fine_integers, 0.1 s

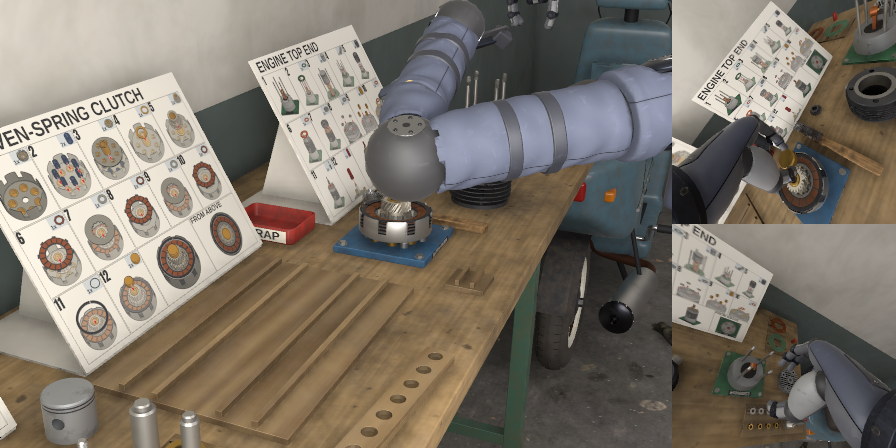R 552 -247 293, 0 0 -100, 100 -3 0, 54, tips 15 12 125, 24 81 126, 6 82 125, -10 40 66, -22 39 59. L 487 188 157, 0 0 -100, -97 24 -1, 14, tips 15 -27 124, 16 -67 125, 7 -45 63, -10 -43 56, -22 -42 51. Base. Camera -293 1191 532, 64 -67 -37, -73 -69 0
55170,-24697,29261,22587,21825,-49,5427,1496,1220,12451,2351,8121,12584,582,8172,12548,-1003,4039,6576,-2170,3879,5942,48670,18768,15705,-19369,24713,-83,1408,1503,-2704,12415,1567,-6742,12532,656,-4482,6271,-1000,-4319,5556,-2185,-4169,5072,0,0,0

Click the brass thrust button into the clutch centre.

55164,-24734,29262,22585,21818,-52,5423,1532,1200,12452,2349,8139,12584,578,8216,12546,-1011,4042,6502,-2145,3872,5944,48806,21956,14195,-19879,24317,36,0,1700,-4596,11821,1806,-4864,11950,658,-4485,6265,-1013,-4348,5535,-2146,-4168,5073,1,0,-3
